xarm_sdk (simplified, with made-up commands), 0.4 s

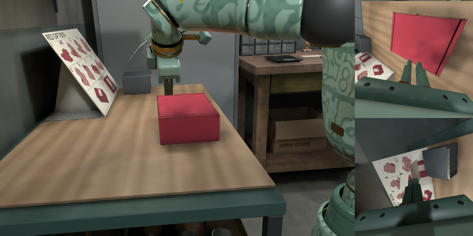R 668 -530 1079, 82 -2 -57, -57 1 -82, 0. L 609 9 999, 0 -57 -82, -2 82 -57, 12. Base. Camera 628 738 1163, -5 -95 -32, -100 7 -4
right.set_servo_cartesian([668.3, -530.3, 1079.3, -125.0, -0.5, -91.3])
right.set_gripper_position(0)
left.set_servo_cartesian([608.8, 9.1, 999.1, -145.4, -0.4, -179.2])
left.set_gripper_position(93)
base.move(0.0, 0.0, 0.0)

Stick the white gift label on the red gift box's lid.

right.set_servo_cartesian([652.7, -467.1, 1077.2, -125.0, -0.4, -91.0])
left.set_servo_cartesian([608.7, 9.0, 999.0, -145.4, -0.4, -179.2])
